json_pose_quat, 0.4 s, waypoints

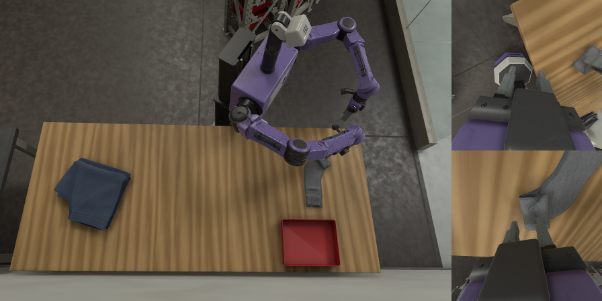R 515 -67 859, -10 -19 -98, -44 -87 21, 37. L 492 165 880, 0 -34 -94, -1 -94 34, 45. Base. Camera 269 -783 2274, -14 30 -94, 85 53 4
{"right": {"position": [0.515, -0.067, 0.859], "rotation": [0.103, 0.967, -0.232, -0.026], "gripper": 0.037}, "left": {"position": [0.492, 0.165, 0.880], "rotation": [0.173, 0.985, -0.005, 0.000], "gripper": 0.045}, "base": [0.000, 0.000, 0.000]}

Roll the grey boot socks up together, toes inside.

{"right": {"position": [0.515, -0.069, 0.824], "rotation": [0.102, 0.965, -0.241, -0.027]}}
